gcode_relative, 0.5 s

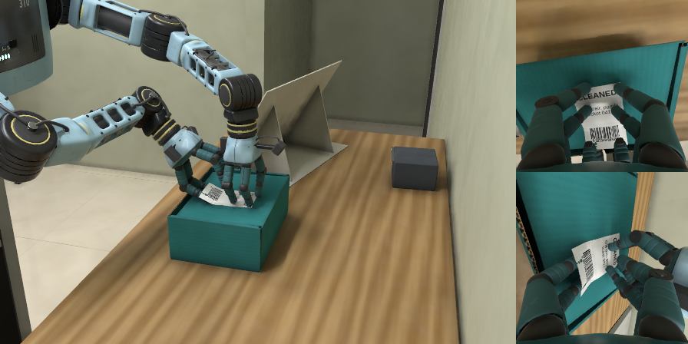R 519 54 130, 71 1 -70, 70 0 71, 45, tips 19 -34 130, 19 28 131, -19 28 131, -19 -32 131. L 585 52 113, 5 0 -100, -14 -99 0, 30, tips 19 23 131, 19 -23 131, -19 -23 131, -19 21 130. Base. Camera 888 -994 636, -23 89 -40, 97 26 1

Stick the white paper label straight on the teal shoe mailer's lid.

T1 G91 G1 X0.0 Y0.0 Z0.0 A0.0 B0.0 C0.0 S26.7
T1 M100 (thumb) -0.1 24.1 -1.5
T1 M100 (index) 0.0 -26.6 -7.9
T1 M100 (middle) 0.0 -28.4 -7.9
T1 M100 (ring) 0.0 31.8 -3.3
T2 G91 G1 X0.0 Y0.0 Z0.0 A0.0 B0.0 C0.0 S30.4
T2 M100 (ring) 0.0 1.9 1.5
